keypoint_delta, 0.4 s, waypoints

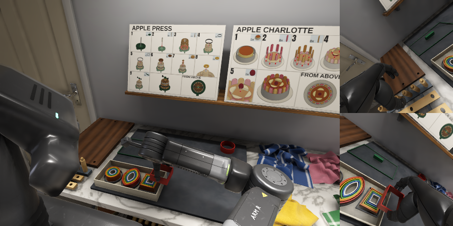R -39 543 554, -5 100 3, 35 -1 94, 62, tips 15 8 124, 24 85 125, 6 85 125, -10 43 56, -22 42 51. L -434 500 668, 1 100 0, -32 1 -95, 63, tips 15 -7 124, 24 -86 125, 6 -86 125, -10 -40 66, -21 -39 60. Base. Camera 1505, -1 48 88, 100 2 0

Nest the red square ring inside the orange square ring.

R459512509503500511485501486t501519499i500490500m500491499r500500500l501499501 L500500500499499496502499504t500500500i500500500m500500500r500500499l500500500 B500500500
